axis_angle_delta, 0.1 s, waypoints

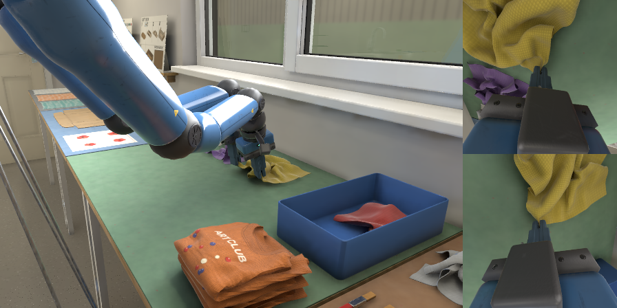R 637 99 826, 28 14 -95, 95 -14 27, 3. L 645 237 819, 13 2 -99, -98 -13 -13, 3. Base. Camera 41 -688 1209, 51 80 -32, 84 -54 0

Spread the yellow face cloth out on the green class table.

right position: -0.1 -0.7 0.8; rotation: -0.66 -0.72 0.23 1.1; gripper: 0.6
left position: 0.1 0.0 0.7; rotation: 0.18 -0.90 -0.39 1.6; gripper: 0.0
base: 0.0 0.0 0.0
